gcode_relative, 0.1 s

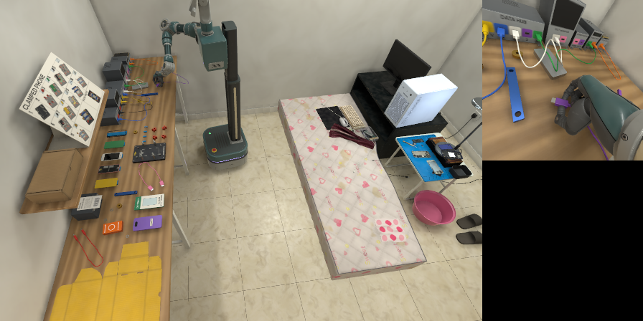R 466 -185 11, 22 12 -97, 64 -76 5, 4, tips 18 33 106, 18 60 108, 6 45 63, -10 42 56, -22 42 51. Base. Camera 262 1647 1305, -15 -58 -80, -97 26 -1

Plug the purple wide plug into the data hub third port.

G91 G1 X2.3 Y-2.3 Z1.5 A-0.8 B-1.1 C-3.8 S0.0
M100 (index) 0.2 -1.2 -1.1
